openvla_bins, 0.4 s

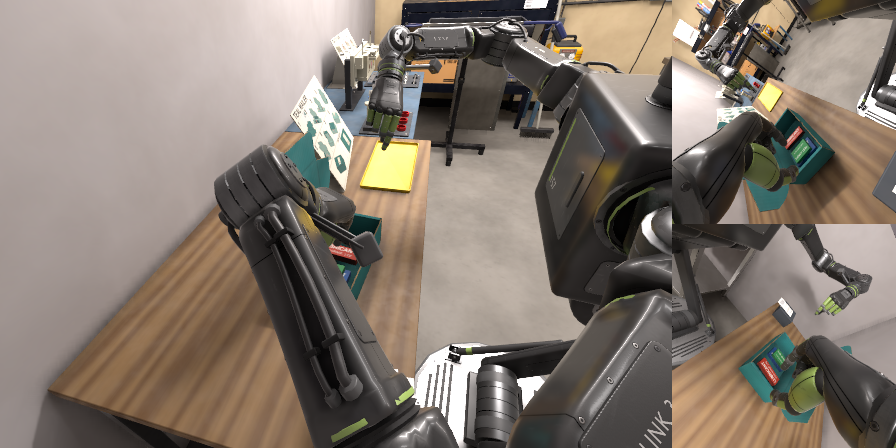R 118 -203 771, -15 80 57, -7 57 -82, 20, tips 15 22 124, 15 71 125, 6 43 74, -10 40 66, -21 39 60. L -11 40 486, -8 65 76, -54 61 -57, 21, tips 15 -22 124, 15 -71 126, 6 -43 75, -10 -40 66, -21 -39 60. Base. Camera 592, -5 -77 -63

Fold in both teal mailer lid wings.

86 121 131 122 85 119 55 128 128 128 128 128 128 128 128 128 128 128 128 128 128 128 91 118 136 142 150 159 56 128 128 128 128 128 128 128 128 128 128 128 128 128 128 128 128 128 128
